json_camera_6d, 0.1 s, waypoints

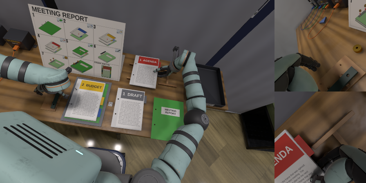R 109 -113 787, -92 4 39, 37 44 82, 5, tips 13 30 103, 18 50 104, 3 47 105. L -397 8 627, -11 42 90, 99 13 6, 81, tips 13 10 103, 18 -89 104, 3 -90 105. Base. Camera 679, 12 -41 -90
{"right": {"position": [0.109, -0.113, 0.787], "rotation": [0.140, -0.896, 0.421, 0.369, 0.442, 0.818], "gripper": 0.005, "thumb": [0.013, 0.030, 0.103], "index": [0.018, 0.050, 0.104], "middle": [0.003, 0.047, 0.105]}, "left": {"position": [-0.397, 0.008, 0.627], "rotation": [0.094, -0.900, 0.427, 0.989, 0.133, 0.063], "gripper": 0.081, "thumb": [0.013, 0.010, 0.103], "index": [0.018, -0.089, 0.104], "middle": [0.003, -0.090, 0.105]}, "base": [0.000, 0.000, 0.000]}

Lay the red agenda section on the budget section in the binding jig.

{"right": {"position": [0.108, -0.114, 0.785], "rotation": [0.140, -0.896, 0.422, 0.303, 0.444, 0.843], "gripper": 0.000, "thumb": [0.013, 0.033, 0.102], "index": [0.018, 0.049, 0.104], "middle": [0.004, 0.043, 0.103]}, "left": {"position": [-0.397, 0.008, 0.627], "rotation": [0.094, -0.900, 0.425, 0.988, 0.137, 0.071], "gripper": 0.081, "thumb": [0.013, 0.010, 0.104], "index": [0.018, -0.089, 0.104], "middle": [0.003, -0.090, 0.105]}, "base": [0.000, -0.001, 0.000]}
